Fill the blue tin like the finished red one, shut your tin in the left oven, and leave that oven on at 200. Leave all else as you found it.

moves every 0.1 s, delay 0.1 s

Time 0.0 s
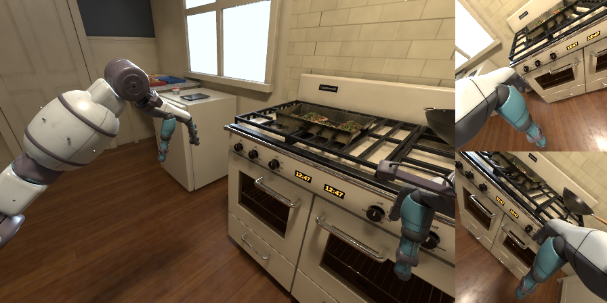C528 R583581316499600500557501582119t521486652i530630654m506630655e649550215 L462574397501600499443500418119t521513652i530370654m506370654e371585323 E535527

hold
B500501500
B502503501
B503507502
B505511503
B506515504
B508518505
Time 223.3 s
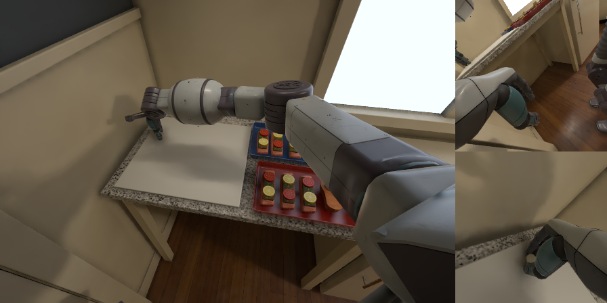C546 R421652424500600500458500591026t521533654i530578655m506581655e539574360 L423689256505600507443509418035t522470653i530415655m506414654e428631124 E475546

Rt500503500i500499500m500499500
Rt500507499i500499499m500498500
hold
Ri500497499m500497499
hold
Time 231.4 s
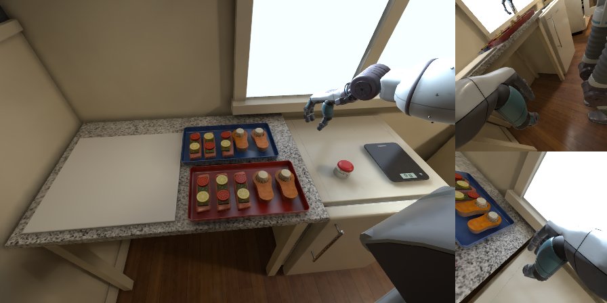C547 R588628414500600500458500591039t521528654i530588655m505588655e657542301 L421689243505600507443508418035t522470653i530415655m506414654e431622112 E475546

B492462436
B492463439
B493466443
B493469448
B494473455
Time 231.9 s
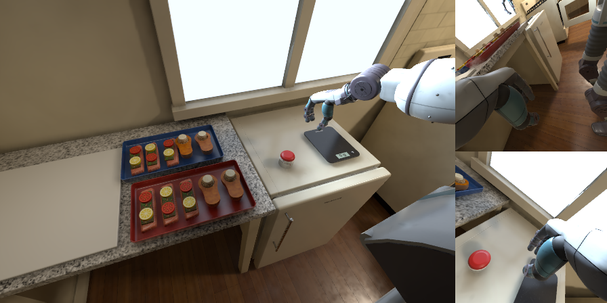C547 R588628414500600500458500591039t521528654i530588655m505588655e657542301 L421689243505600507443508418035t522470653i530415655m506414654e430622112 E475546

B496477463
B497482471
B498488479
B499494489
hold
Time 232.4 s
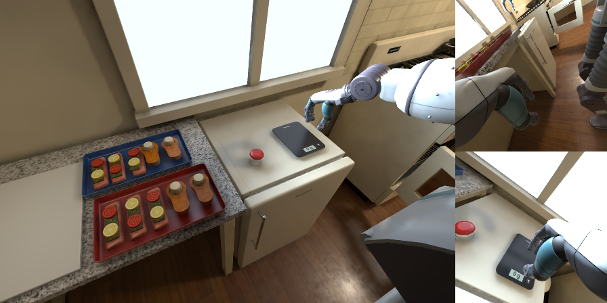C547 R588628414500600500457500591039t521528654i530588655m505588655e659542299 L421689243504600507443508418035t522470653i530415655m506414654e430622114 E475546

hold
hold
hold
hold
E502499
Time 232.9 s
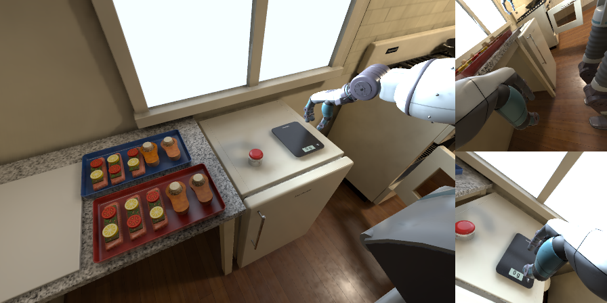C546 R588628414500600500458500591039t521528654i530588655m505588655e661543299 L421689244505600507443509418035t522470653i530415655m506414654e430622114 E475546

E519496
E549490
E586484
E616478
E632475
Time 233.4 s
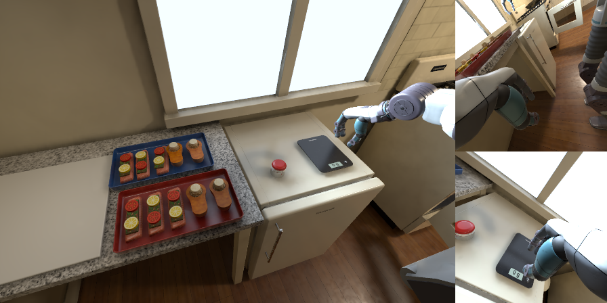C544 R623629393500600500476500597039t521528654i530588655m505588655e671543265 L425690259506600506428509431035t522470653i530415655m506414654e409623131 E487544

E631475
E612478
E579485
hold
hold
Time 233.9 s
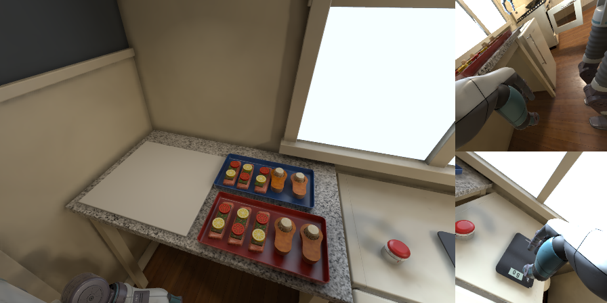C538 R693631299500600500533500594039t521528654i530588655m505588655e664546166 L454692295508600502402509482035t522470653i530415655m506414654e370625196 E520537

hold
hold
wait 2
R498500502500499500500t500503500i499499500m500499500 L500498501i500502500
R489500510501495501500t500506500i499495500m500495500 L498486504500502499500t500497500i500505500m500504500
R478501519502490501500t500507500i500494500m500494500 L496472508500504498500t500496500i500507500m500505500
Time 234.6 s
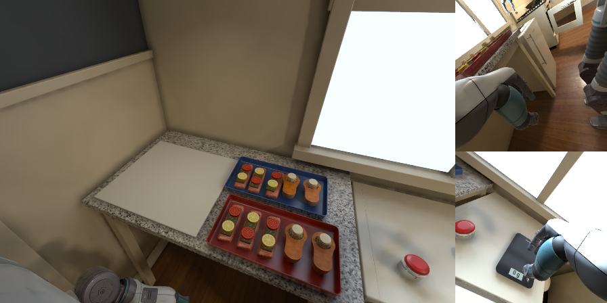C537 R696632291500600500537500593038t521529654i530588655m505588655e661546160 L457692297508600501401509486035t522470653i530415655m506414654e369625202 E522537

R466501530504485501500t500506500i500494500m500494500 L493455514499507497500t499496500i500506499m500505500e479489524
R459502537504482502500t500505500i500494500m500494500 L492444517499509496500t499496500m500505500e478488532
R455502541505480502500t500504499i500497499m500498499 L491437520499510495500t500496500
R454502542505479503500t500502499i500498499m500498499 L492436520499510495500t500496500
R454501542505478502500i500499500m500498500 L495436525499511494500t501494498i500504499m500502499
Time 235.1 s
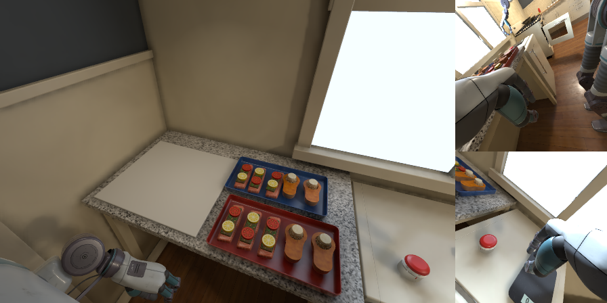C538 R677632308497600506508494599019t521539653i530578654m505579654e664549168 L454667304515599499401515499020t521463653i530423654m506422654e360619213 E522537

R454502542505478503500 L500439531498511494500t500499500i500500501m500501500
R454503542505479503500 L507446540498511494500t500497500i500501500m500501500
R454502542505479503500e505514540 L514453547499511494500t500491498i500504499m500503499
R457502539504481502500e504513539 L519465549499511495500t500501500i500499500m499500500
R462501535504482502500e502513537 L522474548499509495500m500499501
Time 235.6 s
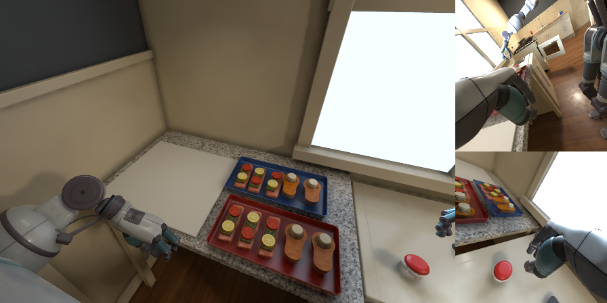C537 R653633329489599512472485595018t522539653i530578655m505577655e667557186 L457639322524597494405525517009t522455652i530426654m506425654e352614244 E522537

R465503531504484502500 L522481544499508496500m500498501e506487568
R468500529504485502500 L522482542500506496500e509489559
R468501527503486502500 L520485540500506497500t500501501
R468503527503486502500 L520488540500505496500e518498549
R469500529504486502500 L521489541500505496500e522500547
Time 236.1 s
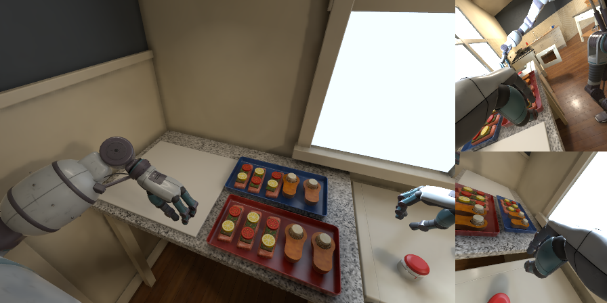C537 R637634342483598514450480584018t522539653i530578655m505577655e667564204 L466631341528595490409530528018t522461653i530423654m506423655e355609278 E522537

R470501529504486502500 L520492541500505497500e527505543
R467501531504485501500 L522495544500504497500
R461501536504482501500 L525496550
R455503540504479502500e483520558 L527501555
R453503543504479502500e479518563 L528503559
